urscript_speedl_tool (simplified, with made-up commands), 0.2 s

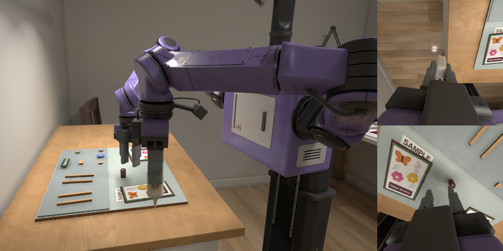R -178 353 878, 0 100 0, -88 0 48, 37. L -59 245 542, 0 100 0, -6 0 100, 23. Base. Camera 1268, 1 25 97, 100 -4 0

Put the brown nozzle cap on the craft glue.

right: speedl(in_tool([0.010, 0.076, 0.002, -0.01, 0.01, 1.46]), a=5)
right: rq_move(153)
left: speedl(in_tool([0.000, 0.000, 0.000, 0.00, 0.00, 0.00]), a=5)
left: rq_move(255)
set_base([0.000, 0.000, 0.00])
